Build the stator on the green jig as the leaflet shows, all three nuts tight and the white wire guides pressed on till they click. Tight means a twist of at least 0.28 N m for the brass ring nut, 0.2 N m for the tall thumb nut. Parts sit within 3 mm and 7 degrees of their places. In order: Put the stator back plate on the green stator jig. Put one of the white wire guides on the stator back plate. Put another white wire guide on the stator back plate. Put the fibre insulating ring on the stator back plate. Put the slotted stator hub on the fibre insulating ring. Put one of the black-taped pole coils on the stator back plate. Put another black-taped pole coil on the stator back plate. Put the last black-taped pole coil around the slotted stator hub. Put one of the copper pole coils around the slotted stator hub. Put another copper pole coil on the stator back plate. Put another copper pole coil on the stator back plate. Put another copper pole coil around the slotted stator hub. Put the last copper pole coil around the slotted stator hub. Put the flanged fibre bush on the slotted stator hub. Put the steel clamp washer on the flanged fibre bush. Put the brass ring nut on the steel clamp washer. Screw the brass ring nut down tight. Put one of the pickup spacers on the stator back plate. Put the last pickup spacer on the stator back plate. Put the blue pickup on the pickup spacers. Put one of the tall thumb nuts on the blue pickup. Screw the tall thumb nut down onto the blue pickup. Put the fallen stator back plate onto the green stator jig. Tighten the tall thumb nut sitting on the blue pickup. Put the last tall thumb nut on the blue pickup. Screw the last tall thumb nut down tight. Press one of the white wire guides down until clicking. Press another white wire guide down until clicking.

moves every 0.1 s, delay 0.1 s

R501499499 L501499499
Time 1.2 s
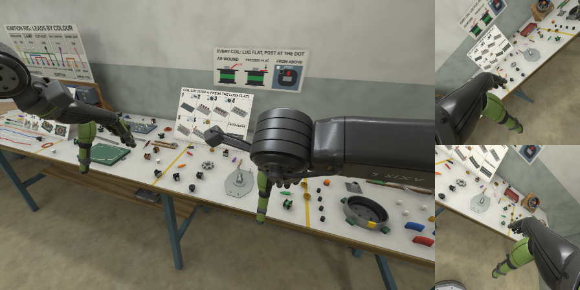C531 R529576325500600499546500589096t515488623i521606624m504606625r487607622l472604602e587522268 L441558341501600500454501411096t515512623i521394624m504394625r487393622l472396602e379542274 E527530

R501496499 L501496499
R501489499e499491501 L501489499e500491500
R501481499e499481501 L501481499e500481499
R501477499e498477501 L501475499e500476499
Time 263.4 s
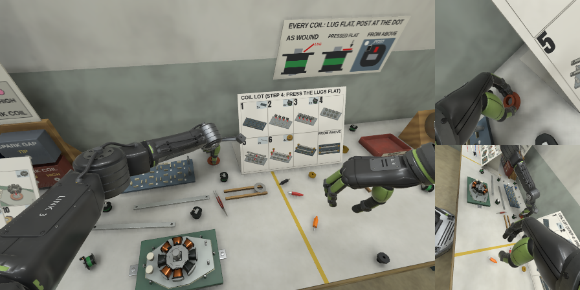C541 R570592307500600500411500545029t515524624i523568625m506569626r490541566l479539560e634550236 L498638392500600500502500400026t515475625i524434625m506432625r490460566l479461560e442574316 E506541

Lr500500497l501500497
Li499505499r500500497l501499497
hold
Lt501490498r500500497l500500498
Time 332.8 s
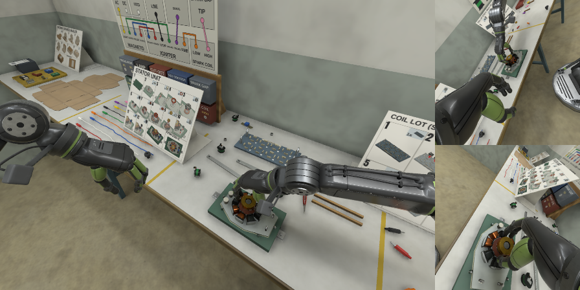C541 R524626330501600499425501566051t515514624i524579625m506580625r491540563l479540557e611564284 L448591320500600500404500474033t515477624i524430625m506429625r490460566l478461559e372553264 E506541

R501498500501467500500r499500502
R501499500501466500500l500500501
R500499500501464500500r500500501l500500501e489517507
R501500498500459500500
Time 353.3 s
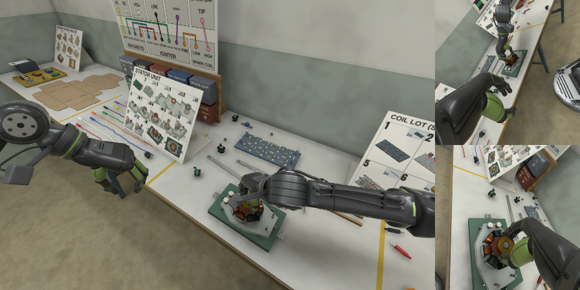C541 R525627330500600500477500597035t516520624i524571626m506570625r490543556l478542551e606574286 L448592320500600500404500474033t515477624i524430625m506429625r490460566l478461559e372553264 E506541

R501499499500535500500t503522495i498488497m500489496
R501499499500533500500t502516497i499491498m500492498
R501499499500519500500t500506499i500497499m500497499
R501499499500499499500t500499500i500501500m500501500
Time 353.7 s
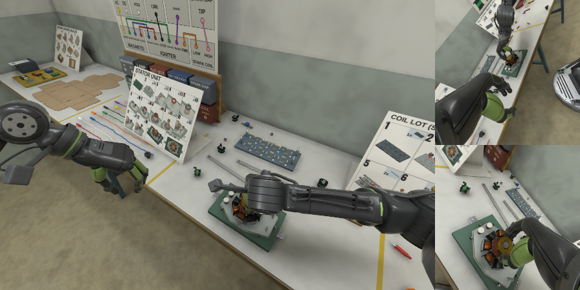C541 R525626330500600500523500597036t515519625i524571626m506571626r490543556l478542551e597579291 L448592320500600500404500474033t515477624i524430625m506429625r490460566l478461559e372553264 E506541

R501499499500475499500t501498500i500504500m500503500e519488492
R500499499500456500500t500496500i500505500m500505500
R501499499500449500500t499494500i500507500m500508500r500498504l500498504
R501499498501449500500t499496500i500505500r500499504l500499503e528476484
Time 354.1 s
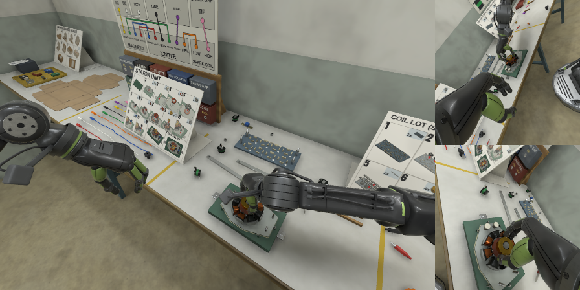C541 R525627330500600499479501598045t516516625i524576626m506575626r490543556l478542551e603576288 L448592320500600500404500474033t515477624i524430625m506429625r490460566l478461559e372553264 E506541

R501498499501454500500t500499500i500502500m500503500r500498507l501498505
R501498499500460500500t500501500l501500503e510475497
R500499499500463501500r500499505l500500503
R501499500501465501500r500500502l500500502
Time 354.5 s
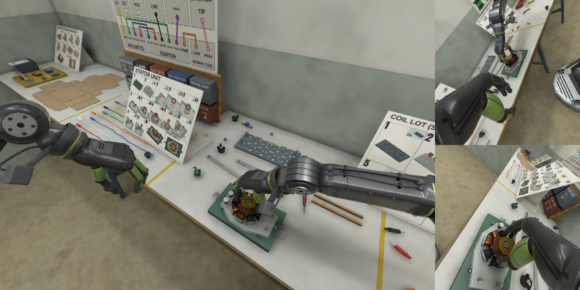C541 R525626330501600499423501563051t515513625i524579626m506580626r490540564l478540556e611565284 L448592320500600500404500474033t515477624i524430625m506429625r490460566l478461559e372553264 E506541

R502499500501466500500r500500502
R501499499500465500500l501500501
R500499500500461500500l501500501e486522508
R501500499500456500500
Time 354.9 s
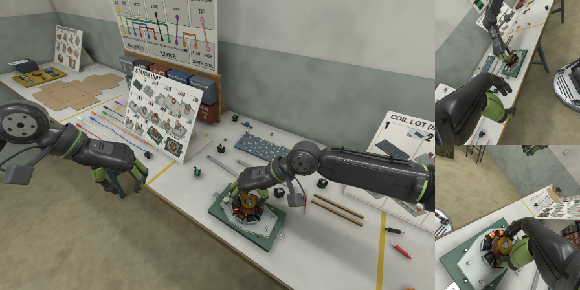C541 R525626330501600500401501514051t515514625i524579626m506580626r490540566l479540558e610563286 L448592320500600500404500474033t515477624i524430625m506429625r490460566l478461559e372553264 E506541

R501500497500452500500l500499501
R500499498501449500500
R500500498501447499500
R501500498500446499500
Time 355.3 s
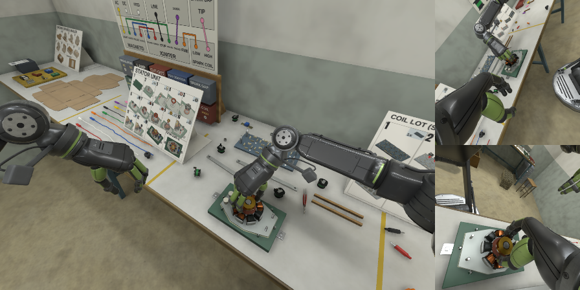C541 R525626330499600500417500444051t515514625i524579626m506580626r490540566l479539559e598570293 L448592320500600500404500474033t515477624i524430625m506429625r490460566l478461559e372553264 E506541

R501500498500445499500t500505500i500495500m500494500e452490523
R501500498501445499500
R502498499501460499500t500505500i500494500m500494500
R502499499501485499500t499499500i500494500m500494500
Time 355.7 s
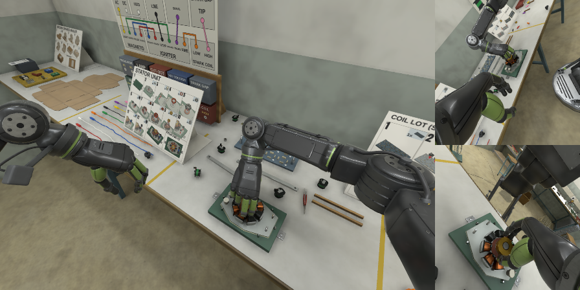C541 R525626329499600499483499401044t516516625i524575626m506575626r490540566l479539559e579568302 L448592319500600500404500474033t515477624i524430625m506429625r490460566l478461559e372553264 E506541

R502500499501512499500i500494500m500494500e507498499
R502500499501536499500i500494500m500494500
R502499500500550499500i500499500m500494500
R501498501500554500500t501506499i499498499m500497498e543504481
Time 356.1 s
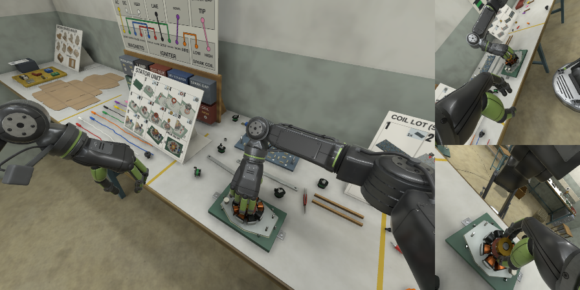C541 R525626329500600500456500410040t515514625i524569626m506569626r490540566l479539559e582568302 L448591319500600500404500474033t515477624i524430625m506429625r490460566l478461559e372553264 E506541

R501498502500555501500t501513498i499495498m500494497r500500498l500501498
R501498502500555501500t502518497i499491498m500491496r500500497l501500497e543498475
R502498502500552501500t501517497i499491498m500489496r500500497l501501497
R502498501501547501500r500500497l501501498e530489480
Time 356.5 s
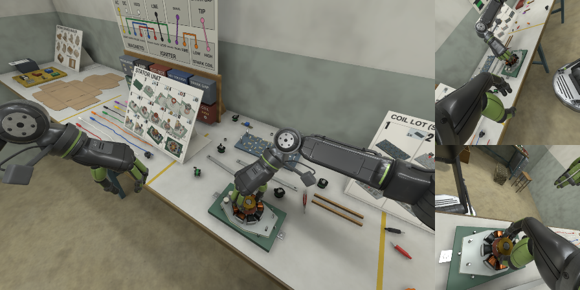C541 R524626330501600499404501471036t515518624i524569625m506570626r490540564l479539557e600569292 L448591320500600500404500474033t515477624i524430625m506429625r490460566l478461559e372553264 E506541

R502498501501543501500r500500497l500500498
R502498501501539501500r500500497l500500498e516483489
R502498500501536501500r500500497l500500498e512489491
R502498500500535501500e509504491
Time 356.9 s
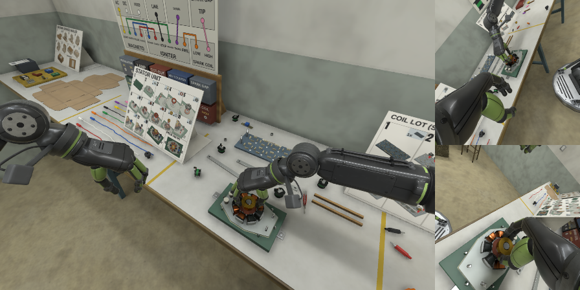C541 R524627330501600499405501533036t515518624i524569625m507570626r490540560l479540554e610564286 L448592320500600500404500474033t515477624i524430625m506429625r490460566l478461559e372554264 E506541

R503498500500536500500r500501497l500501498
R503498500500537500500
R502498499501538500500
R503498499501544500500t502515497i498490497r500501499l500501499
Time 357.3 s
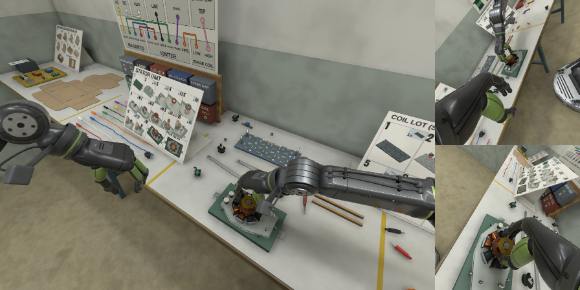C541 R525627330500600499436501577036t514519624i524569625m507570626r490541557l478541552e612567283 L448592320500600500404500474033t515477624i524430625m506429625r490460566l478461559e372553264 E506541

R503498499500551500500
R503499499500554500500e465519521
R502499499500553500500r499501499
R502498498501534500500
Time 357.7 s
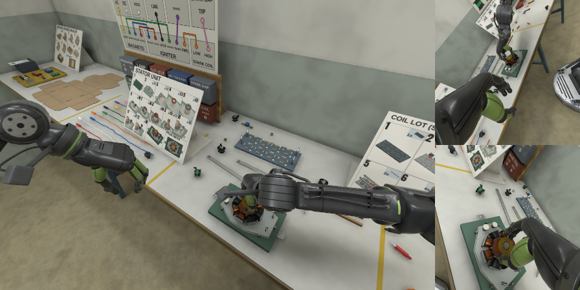C541 R525627330499600499506501600036t515519624i524569625m507570626r490542557l478542551e602575289 L448592320500600500404500474033t515477624i524430625m506429625r490460566l478461559e372553264 E506541

R502498497501513499500
R502498498500503499500
hold
Rt501512498i499492498m499491497r500501500
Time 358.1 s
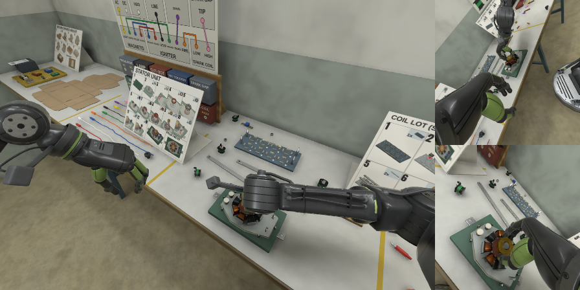C541 R525627330500600500527500596036t515519624i524569625m507570626r490542556l478542551e595579292 L448592319500600500404500474033t515477624i524430625m506429625r490460566l478461559e372553264 E506541

R502498498500499500500t500505499i500497499m500496499
R502498498500496500500t500499500i500501500m500501500r500499500
R501498498501483500500t500497500i500503500m500503500r500499500
R501498498501467499500t499495500i499504500m500504500e526487488
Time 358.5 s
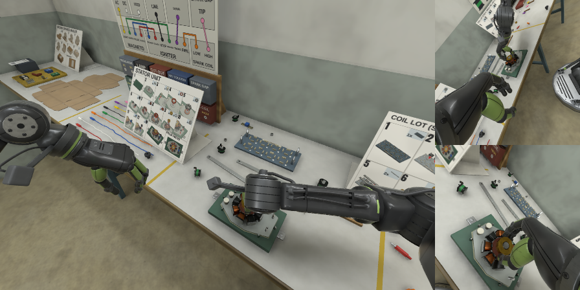C541 R525627330500600499521501598039t516517624i525571625m507572626r490542556l478542551e596579292 L448592319500600500404500474033t515477624i524430625m506429625r490460566l478461559e372553264 E506541

R500498499501459500500t499494500i499508500m500509499r500499502l500500502
R500498499501458500500t500498500i499508500m500507499r500499506l501498505e527483484
R500498500501458500500t500501500i500504500m500503500l500499503
R500499500501459500500l501498504
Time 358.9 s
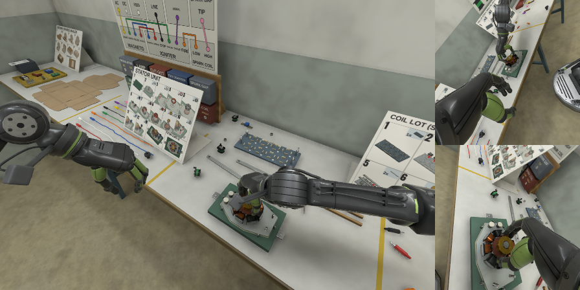C541 R525627330501600499462501592053t515513624i524580625m507580625r490541561l478540555e607572286 L448592320500600500404500474033t515477624i524430625m506429625r490460566l478461559e372554264 E506541

R500498499501460501500i500499500r500500502l501499504
R501498499501463501500r500500502l501499503e504477501
R501497500501473501500r500500502l500500502
R500497501501488501500r500500502
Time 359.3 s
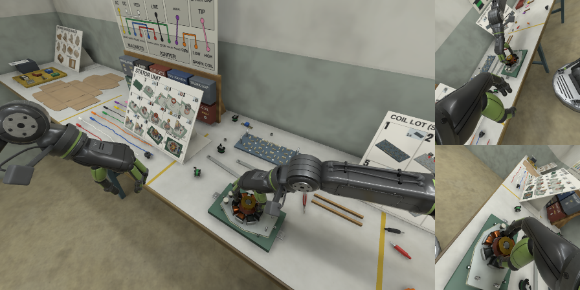C541 R525627330501600500418501557050t515514624i524580625m507580626r490541564l479539559e612564284 L448592320500600500404500474033t515477624i524430625m506429625r490460566l478461559e372553264 E506541

Rr500500502
R501499499
Rt500501500i500499500m500498500
R501500499500501500500t500505500i500495500m500494500
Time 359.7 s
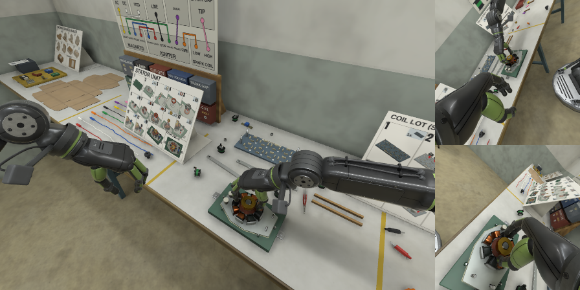C541 R525626330500600500415500552050t515514624i524580625m507580626r490540566l478539559e612562284 L448592320500600500404500474033t515477624i524430625m506429625r490460566l478461559e372553264 E506541

R500500499500502500500
R500500499500502500500t500505500i500495500m500494500
R500499499500503500500t500499500i500495500m500494500
R500499499500506500500i500495500m500494500
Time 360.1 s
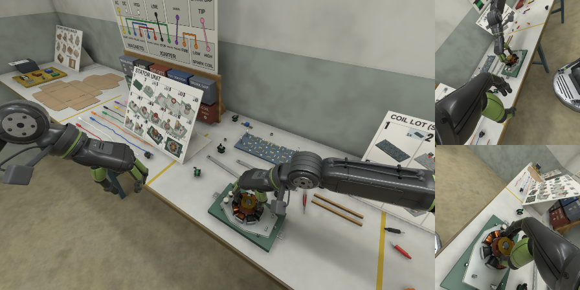C541 R525627330500600500416500555040t515518624i524574625m507572626r490540566l479539559e612563284 L448592320500600500404500474033t515477624i524430625m506429625r490460566l478461559e372553264 E506541

R501499499500511500500i500495500m500499499
R501500498500514500500i500495500
R501500498500515500500t501509499i499497499m499494498
R501499499500515500500t502521497i499491498m499488497r500500497l500500498
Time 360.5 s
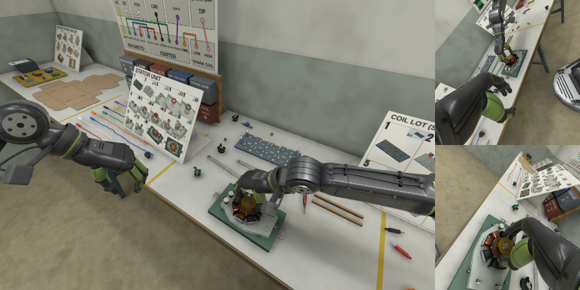C541 R524627330500600500427500568040t515516624i524570626m507572625r490540566l479539559e612564284 L448592320500600500404500474033t515477624i524430625m506429625r490460566l478461559e372553264 E506541

R502499499500515500500t502530493i498486496m499483495l501500497e497504502
R502499500500512500500t503527493i498487496r500500497
Rt503529492i498486496m499482494r500500497l501501497
Rt504531491i498485496m499482493
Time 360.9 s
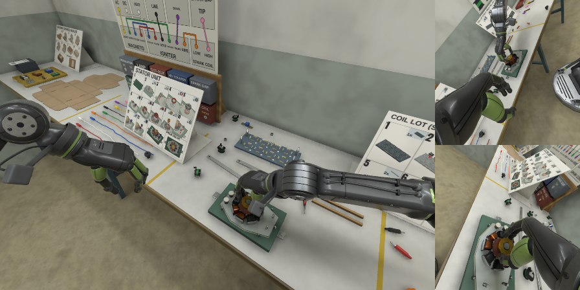C541 R524626330500600500441500581035t514519624i524568625m506570626r490540563l479539556e611566284 L448591320500600500404500474033t515477624i524430625m506429625r490460566l478461559e372553264 E506541

Ri498486496r500500497l500500498
Rr500501497l500500498
R502499500501504500500l500500498
R502499500500510500500r500501497l500501498
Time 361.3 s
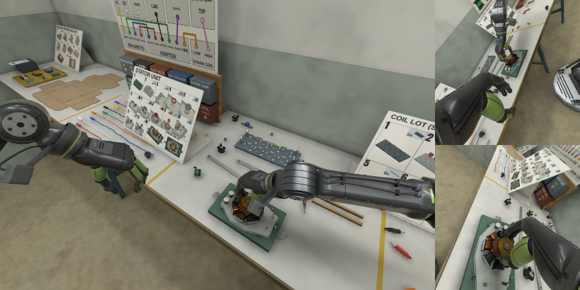C541 R524626330500600500442500581035t515519624i524568625m506570626r490541559l479540553e611566284 L448591320500600500404500474033t515477624i524430625m506429625r490460566l478461559e372553264 E506541

R502499500500514500500
R502499500500516500500
R502499499500516500500r500501499l500501499
R502500499500515500500
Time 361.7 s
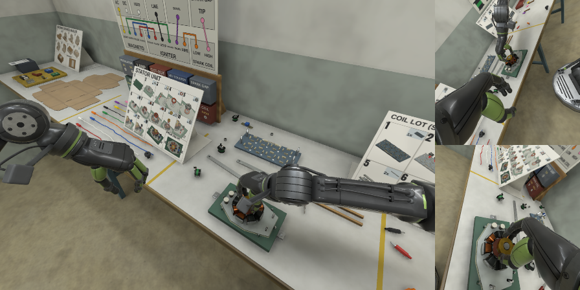C541 R524626330500600500460500592035t514520624i524568625m506570626r490542557l478541552e609569285 L448591320500600500404500474033t515477624i524430625m506429625r490460566l478461559e372553264 E506541

R502499500500511500500
R502499499500506500500
hold
hold
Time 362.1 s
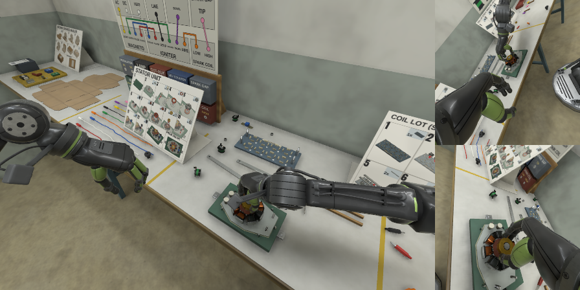C541 R524626330500600500473500596035t513520624i524568625m506571626r490542556l478542551e607571287 L448591320500600500404500474033t515477624i524430625m506429625r490460566l478461559e372553264 E506541

hold
R503500499500499500500t504519496i498492498m500488496
R503500499500495500500t501503500i500499500m500498500e503493499
R503500499500479499500t500498500i500502500m500502500e511487494
R502500499500462499500t499497500i500503500m499503500
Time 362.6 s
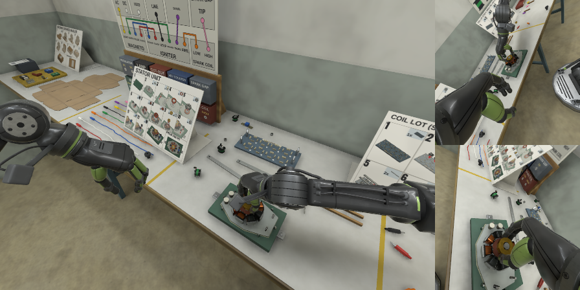C541 R525626330500600500465500594037t514518625i525569626m506571626r490542556l478542551e607570287 L448591320500600500404500474033t515477624i524430625m506429625r490460566l478461559e372553264 E506541

R501500498500459500500t498494500i500508500m500508500r500499501l500499501e510479495
R500498498500462500500t500494500i499509500m500508500r500497503l500500503
R500497500501469501500t501498500m500505500r500499506l500499503
R500497500501484501500t502501500i499502500m500501499r500499505l501497504
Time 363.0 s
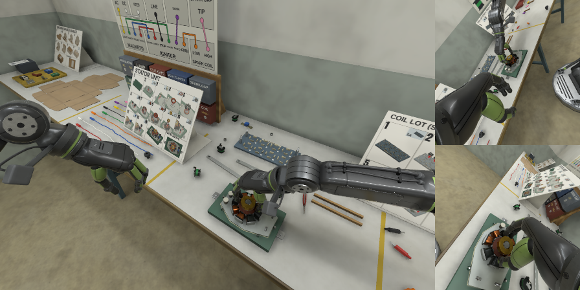C541 R525627330501600499420501560052t513512625i524579626m506580626r490540558l478541553e611562285 L448592320500600500404500474033t515477624i524430625m506429625r490460566l478461559e371553264 E506541

Rl501498504
Ri500499500r500500502l500500503
R500499499500500501500r500500502l500501503
Rr500500502l500500502
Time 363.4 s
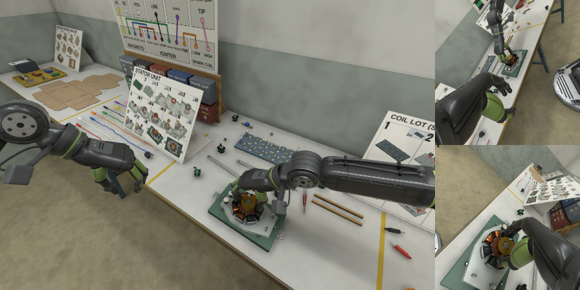C541 R525627330501600500415500553051t515514625i524580626m506580625r490540563l478539557e611560285 L448591320500600500404500474033t515477624i524430625m506429625r490460566l478461559e372553264 E506541

Rr500500502
Rt500505500i500495500m500495500
R501499499500501500500
R501499499500502500500t500505500i500494500m500495500
R501499499500503500500t500499500i500494500m500495500
